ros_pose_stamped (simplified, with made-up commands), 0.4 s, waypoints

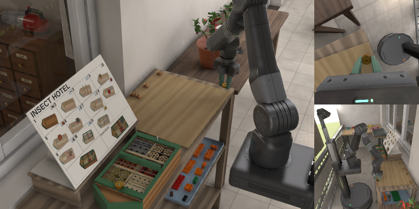R 356 -382 905, 0 0 -100, -95 32 0, 27. Base. Camera -94 1282 1995, 35 -74 -58, -90 -43 0
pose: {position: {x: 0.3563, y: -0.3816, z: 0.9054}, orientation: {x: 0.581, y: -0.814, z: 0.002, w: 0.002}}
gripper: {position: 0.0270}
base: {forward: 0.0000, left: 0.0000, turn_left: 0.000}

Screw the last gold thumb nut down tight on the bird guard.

pose: {position: {x: 0.3617, y: -0.3492, z: 0.9772}, orientation: {x: 0.627, y: -0.779, z: 0.002, w: 0.001}}
gripper: {position: 0.0000}
base: {forward: 0.0001, left: -0.0001, turn_left: 0.000}
